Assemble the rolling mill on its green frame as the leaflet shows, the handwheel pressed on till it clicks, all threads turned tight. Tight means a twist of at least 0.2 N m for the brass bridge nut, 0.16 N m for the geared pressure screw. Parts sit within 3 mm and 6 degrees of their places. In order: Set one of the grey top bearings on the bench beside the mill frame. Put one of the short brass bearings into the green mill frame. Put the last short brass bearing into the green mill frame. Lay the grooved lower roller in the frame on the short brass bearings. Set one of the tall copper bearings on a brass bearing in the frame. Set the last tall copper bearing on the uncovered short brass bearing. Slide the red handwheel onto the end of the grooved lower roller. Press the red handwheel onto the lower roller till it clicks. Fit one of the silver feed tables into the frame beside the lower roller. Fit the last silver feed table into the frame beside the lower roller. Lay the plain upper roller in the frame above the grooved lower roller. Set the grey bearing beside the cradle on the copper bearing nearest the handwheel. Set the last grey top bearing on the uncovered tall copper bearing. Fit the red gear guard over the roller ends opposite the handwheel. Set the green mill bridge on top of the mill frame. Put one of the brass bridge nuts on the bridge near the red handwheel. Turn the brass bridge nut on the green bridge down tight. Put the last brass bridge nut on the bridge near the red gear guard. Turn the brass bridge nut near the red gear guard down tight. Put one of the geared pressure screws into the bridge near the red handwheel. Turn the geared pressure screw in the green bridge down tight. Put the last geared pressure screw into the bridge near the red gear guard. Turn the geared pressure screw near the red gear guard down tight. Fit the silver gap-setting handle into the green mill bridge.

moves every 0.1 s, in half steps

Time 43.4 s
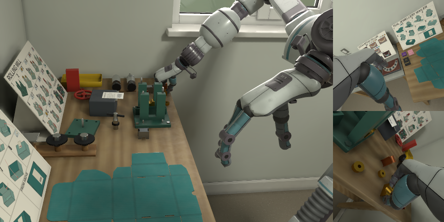C527 R500678652496591541401500490010t522539653i523584655m509555587e611551656 L546590400500600499594500534119t521513652i530370654m506370654e666510347

Rt502518495m500500496
Rm500500496
R500490500
R500474500m500500496
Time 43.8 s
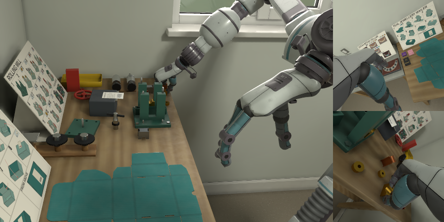C527 R500677652496591540401500490010t522539653i523584655m509555582e611550656 L546590400500600499594500534119t521513652i530370654m506370654e666510347

R500454500
R498436501
R489426515m500501499
R477424531500498500500
